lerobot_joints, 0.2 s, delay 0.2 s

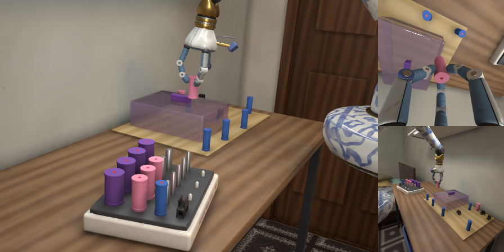R joints -5 36 6 87 0 50 -71, 598 105 190, 10 9 -99, 16 98 11, 24, tips 0 -20 146, 18 10 146, -16 9 146. Torso joints 544. Base. Camera 36 1164 445, 45 -84 -31, -87 -49 6
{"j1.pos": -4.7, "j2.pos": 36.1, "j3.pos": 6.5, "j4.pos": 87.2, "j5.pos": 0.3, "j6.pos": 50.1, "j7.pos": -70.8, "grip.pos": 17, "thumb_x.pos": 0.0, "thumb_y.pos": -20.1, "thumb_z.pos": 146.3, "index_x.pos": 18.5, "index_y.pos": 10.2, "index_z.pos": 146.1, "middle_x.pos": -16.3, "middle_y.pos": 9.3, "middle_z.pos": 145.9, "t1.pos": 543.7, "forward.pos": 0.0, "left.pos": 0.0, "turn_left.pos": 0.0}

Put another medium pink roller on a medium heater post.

{"j1.pos": -12.6, "j2.pos": 35.3, "j3.pos": 10.0, "j4.pos": 87.5, "j5.pos": -0.7, "j6.pos": 51.5, "j7.pos": -73.3, "grip.pos": 7, "thumb_x.pos": 0.0, "thumb_y.pos": -9.1, "thumb_z.pos": 141.3, "index_x.pos": 5.5, "index_y.pos": 1.2, "index_z.pos": 140.1, "middle_x.pos": -5.3, "middle_y.pos": 2.3, "middle_z.pos": 140.9, "t1.pos": 543.6, "forward.pos": 0.2, "left.pos": 0.1, "turn_left.pos": 0.0}
